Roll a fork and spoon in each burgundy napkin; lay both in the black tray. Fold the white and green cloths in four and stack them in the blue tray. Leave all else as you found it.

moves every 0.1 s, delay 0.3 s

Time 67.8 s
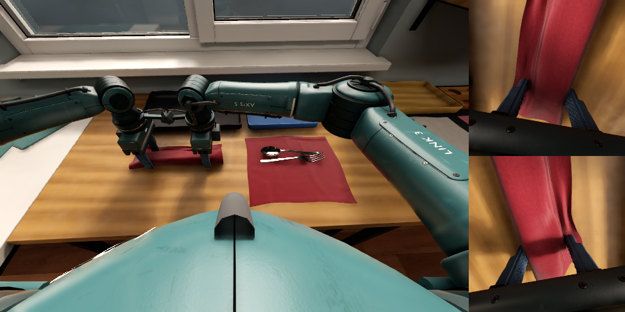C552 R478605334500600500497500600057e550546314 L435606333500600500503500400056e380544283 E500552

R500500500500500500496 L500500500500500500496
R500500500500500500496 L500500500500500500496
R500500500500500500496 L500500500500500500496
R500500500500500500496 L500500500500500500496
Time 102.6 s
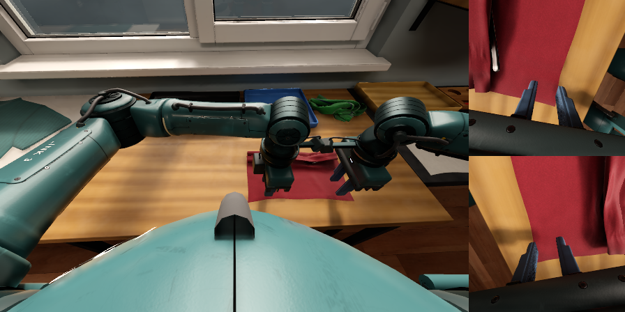C552 R565600306500600500497500600029e628539265 L520600305500600501502501400029e445551313 E500552

hold
R500499501500500500477 L500499501499500500477
R500496508499500500500 L499496508
R499493517498500500500 L499493517498500500500
R499491527497500500500 L499491527497499500500
R499490533496500500500 L499490533496499500500
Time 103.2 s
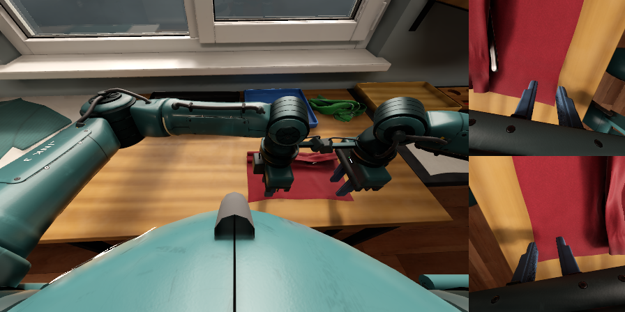C552 R565600306500600500497500600022e628538266 L520600306500600499502499400023e445551313 E500552

R499493536495500500500 L499493536496500500500
R499498538496500500500 L500497538496500500500
R499501538496500500500 L500501538496500500500
R499502536496500500500 L500502536496500500500
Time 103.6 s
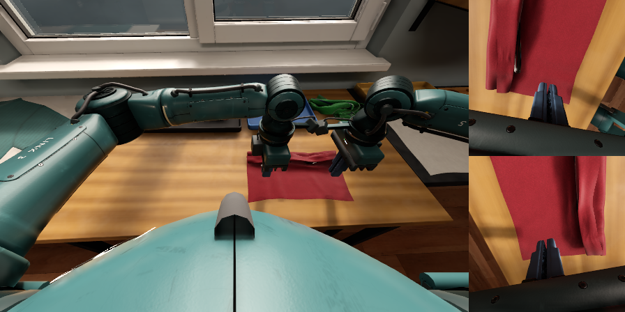C552 R565596319500600494497506600003e622538277 L519596318500600494503494400003e445549313 E500552

R499502530497500500500 L500501531497500500500
R500502523498500499500 L500501523498500500500
R500501512 L500501512
R500500504500500500500
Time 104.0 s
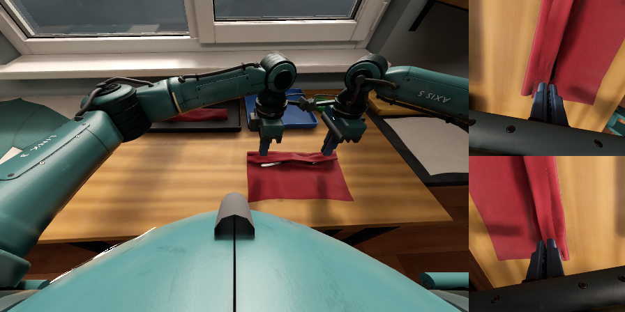C552 R564596336499599487497513599003e615539287 L519596335500599487503487401003e450547313 E500552

hold
hold
R499501499 L498502500
R498503498e501497499 L496504500
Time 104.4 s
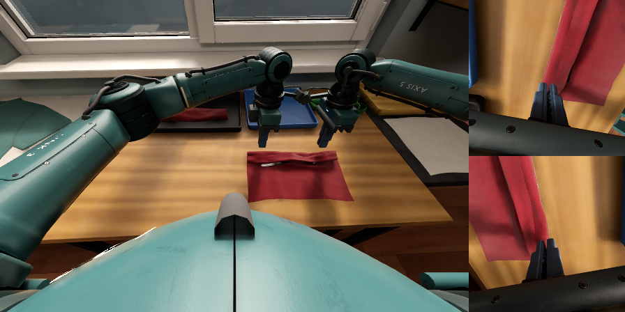C552 R564596339500599486497514599003e612539290 L519596339500599486503486401003e452547313 E500552

R497504497 L495506500
R497504496 L494507500
R497506496 L495508500
R498506497 L497509500
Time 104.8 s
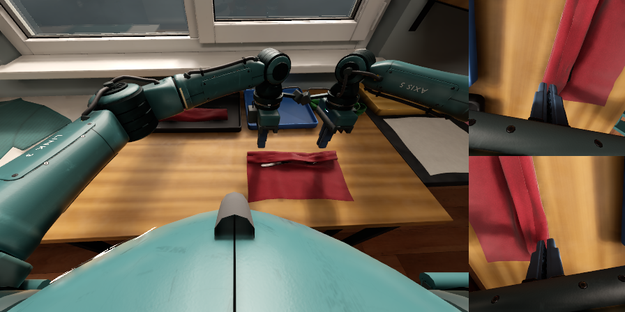C552 R564597339500599486497514599003e612539290 L518598339500599486503486401003e450548313 E500552

R499506499 L499510500
R500507499 L499510500
R500506499 L499508500
R500504499 L500506500
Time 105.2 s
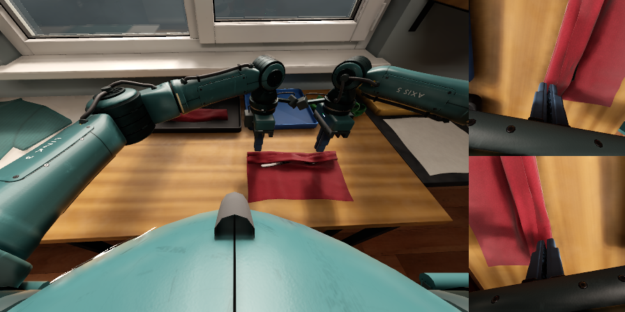C552 R562600337500599486497514599003e613540290 L516602339500599486503486401003e449550313 E500552

hold
R500501500 L500501499
hold
L500500500
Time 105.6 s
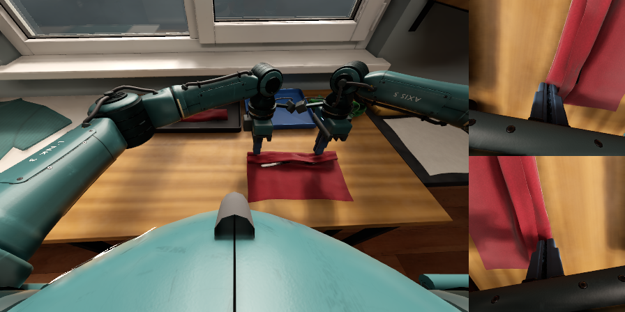C552 R562602337500599486497514599003e613541289 L516605339500599486503486401003e449552312 E500552

hold
R500501499
R499504498 L500501499
R498504498 L500501498
R499502499
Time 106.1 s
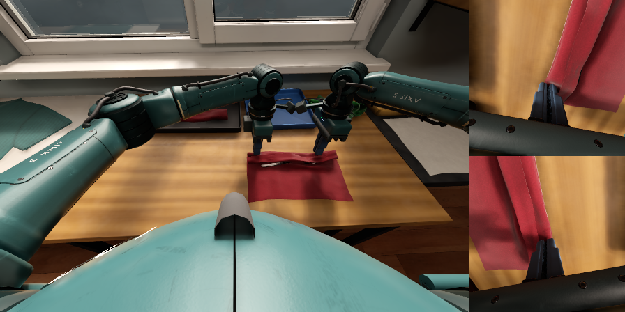C552 R562603337500599486497514599003e613541289 L516605338500599486503486401003e449552312 E500552

hold
hold
R500500499 L500500498
R500500496501500500500 L500500496
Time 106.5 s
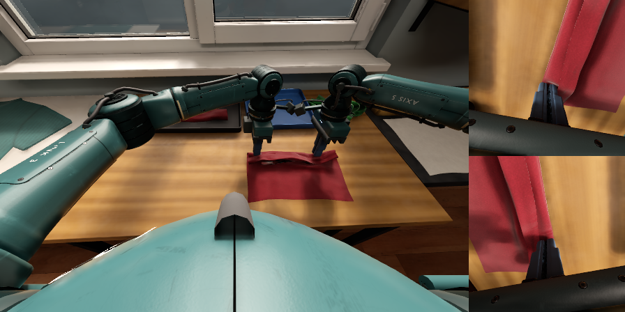C552 R562603337500599486497514599003e613541289 L516605338500599486503486401003e448552312 E500552

R500500493 L500500493501500500500
R501500492501500500500 L500500491e493498501
R500500490502500500500 L500500489501500500500
R500500489502500500500 L499500488502500500500
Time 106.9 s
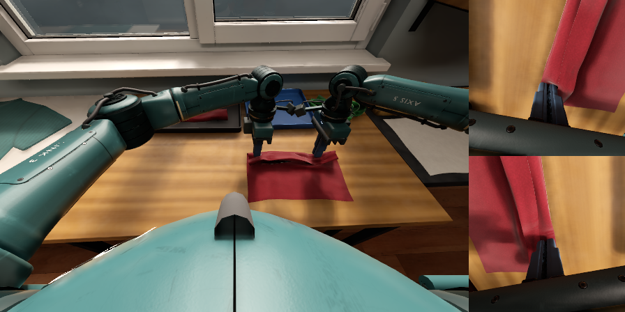C552 R562603335500599487497513599003e614541288 L516605336500599487503487401003e447552312 E500552

R500500489502500500500 L500500488
R500500489502500500500 L500500488501500500500
R500500489502500500500 L500500488502500500500
R500501489502500500500 L500500488502500500500
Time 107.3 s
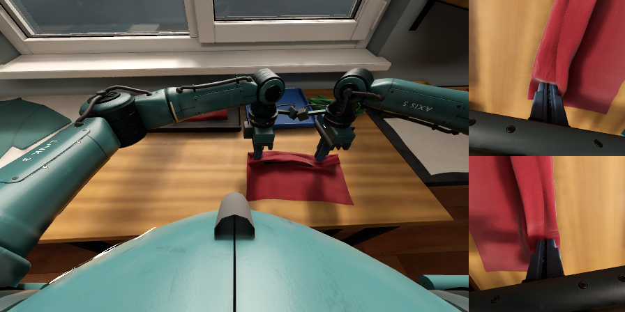C552 R562603330500599490497510599003e617541285 L516604331500599489503489401003e445551313 E500552

R500501489502500500500 L500500489502500500500
R500502489503500500500 L500501489503500500500
R500502489503500500500 L500501488503500500500
R500502489503500500500 L499500488503500500500
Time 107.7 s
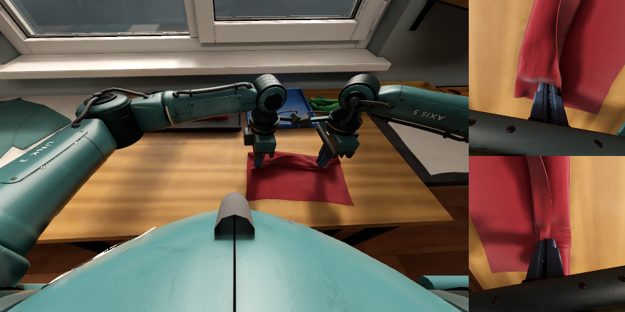C552 R562603325500600493497507600003e619541281 L516604326500600493503493400003e443552313 E500552

R500502490 L500500490503500500500
R500502491502500501500 L500500491503500500500
R500501493 L500500493
R500501495501500500500 L500500495501500500500
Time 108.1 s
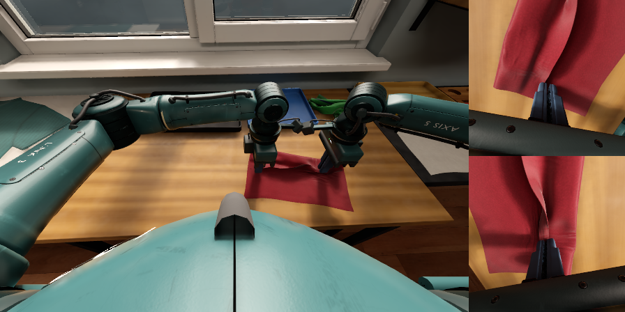C552 R562604321500600498497502600003e622541278 L516604321500600498503498400003e441553312 E500552

hold
L500500499
hold
hold
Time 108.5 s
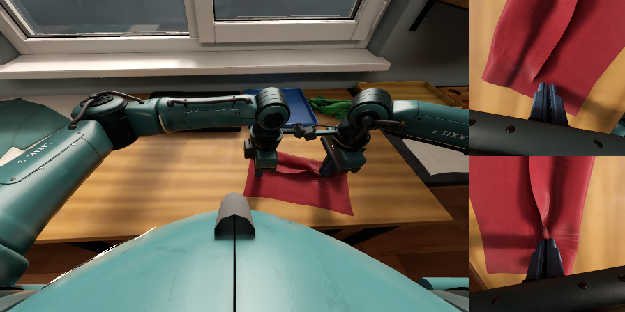C552 R562604319500600500497500600003e623541275 L516604319500600500503500400003e441553312 E500552

R500498499500500500527 L500499498500500500527
R500496497 L500497496
R500496494500501500500 L500495494500501500500
R500497491500503500500 L500493493500502500500
R500498488500503500500e503497494 L501492493500503500500
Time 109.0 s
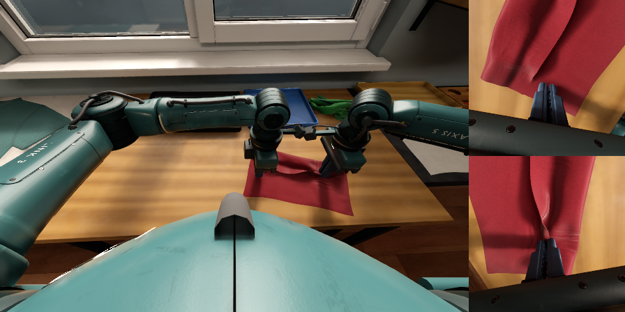C552 R562604318500600500497500600013e623541275 L516604318500600500503500400011e441553312 E500552

R499499486500503500500e504497493 L501491493500504500500
R499499486500504500500e504498493 L501491493500504500500
R500497487500504500500e504497493 L501492494500505500500
R500493488500504500500 L502494494500505500500
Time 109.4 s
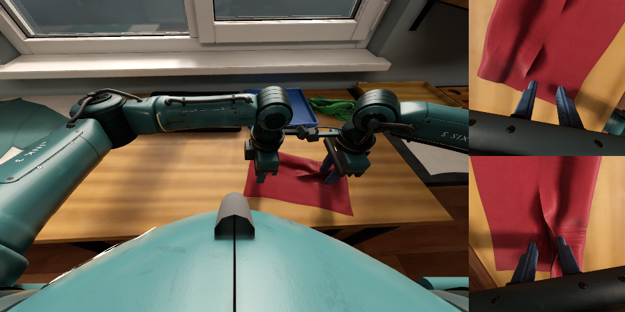C552 R562603314500600500501500600030e625540273 L516602315500600500500500400030e441551313 E500552

R499492488500505500500 L502496494500505500500
R499493487500505500500 L501498494500505500500
R500494487500505500500 L501499494500504500500
R500496487500505500500 L501500494500504500500
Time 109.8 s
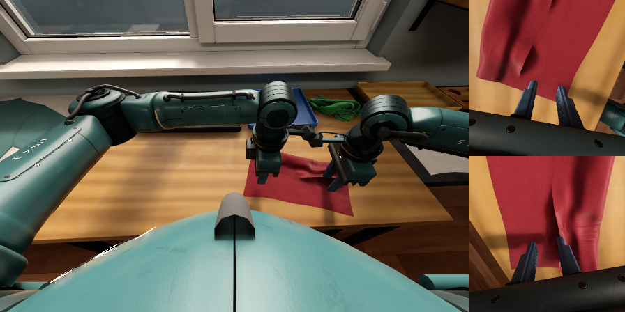C552 R562600308500600500507500600030e626539269 L517598312500600500492500400030e442550313 E500552

R500497488500504500500 L501501495500504500500
R500498490500503500500 L500501496500503500500
R500499493 L500500497500502500500
hold
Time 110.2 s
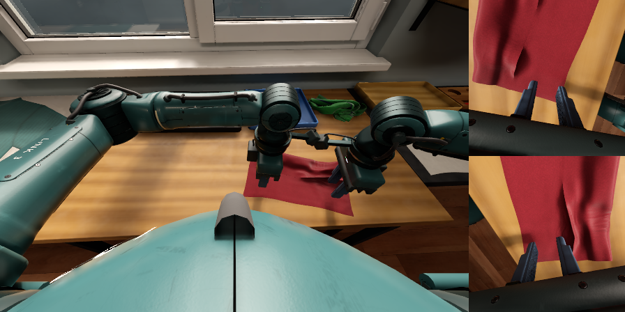C552 R561598302500600500515500599030e628538266 L517598310500600500486500401030e442550313 E500552

hold
R500500500
hold
R500500500500501500500 L500501500
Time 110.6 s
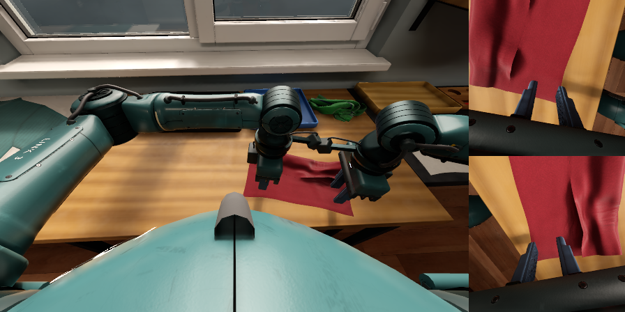C552 R561598300500600500517500599030e628538265 L517598309500600500483500401030e442550313 E500552

R500504498 L500504499500501500500
R499508497500501500500 L499508498
R499510496 L499510497500502500500
R499510496500502500500 L499512497
R499510496 L499512497500502500500
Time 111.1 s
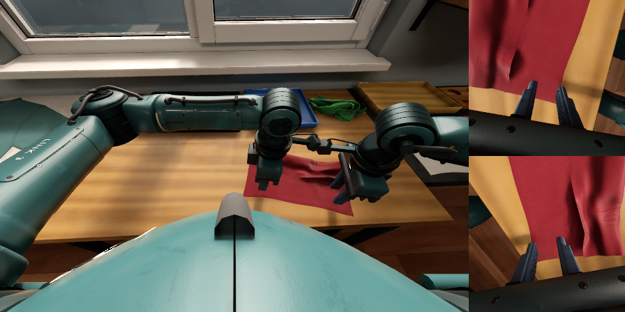C552 R561600299500600500518500598030e628539265 L517599308500600500482500402030e442551313 E500552

R499509496500501500500 L499509497
R499505498500501500500 L499505498
hold
R500500500
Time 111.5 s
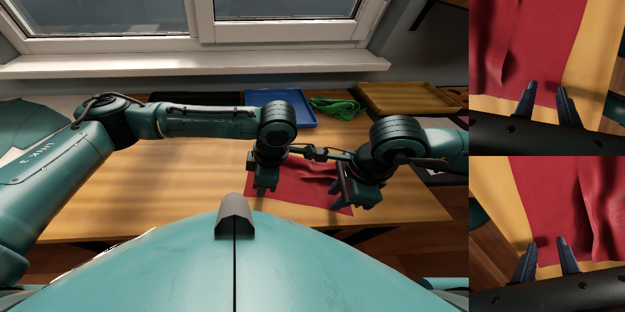C552 R561604297500600500520500598030e628540265 L517604307500600500479500402030e442553312 E500552

hold
R500501500
R500504500 L501504500
R500507500 L501508500
R500506500 L500507500
R500504500 L500504500
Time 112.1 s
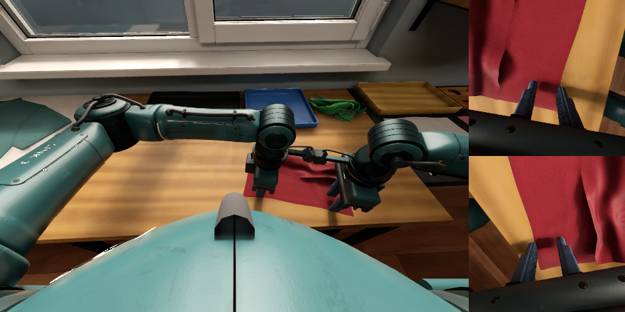C552 R561605297500600500521500598030e628541265 L516605307500600500480500402030e441554312 E500552

R500503500 L500504500
hold
L499503500
hold
